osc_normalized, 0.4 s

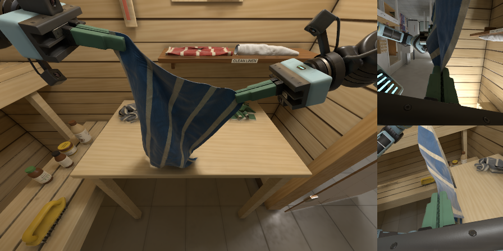R 463 -115 1127, 9 93 -37, 100 -9 0, 2. L 476 122 1225, 6 -98 -18, 98 3 19, 2. Base. Head 0 42. Camera 215 0 1263, 74 0 -67, 0 -100 0

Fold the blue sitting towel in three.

[-0.149, -0.010, 0.338, -0.386, 0.106, 0.116, 1.00, -0.189, 0.105, 0.004, -0.078, 0.070, -0.036, 1.00, 0.000, 0.000, 0.000, 0.000, 0.000]
